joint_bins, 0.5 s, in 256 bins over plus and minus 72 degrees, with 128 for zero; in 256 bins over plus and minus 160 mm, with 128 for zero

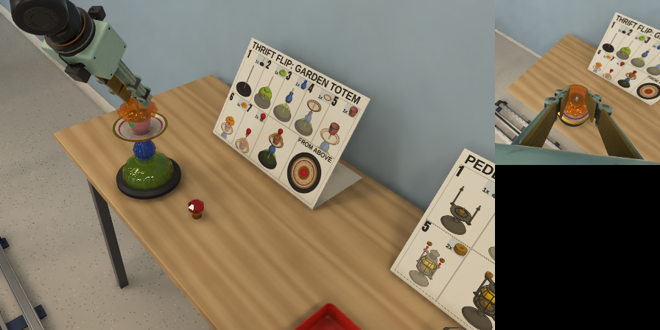R joints -34 40 114 -95 20 -52, 801 373 260, 56 -4 -83, -7 -100 0, 42. Torso joints 228. Base. Camera 41 -187 807, 72 26 -64, 35 -94 1

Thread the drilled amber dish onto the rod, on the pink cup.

128 129 128 126 128 130 47 128 128 128 128
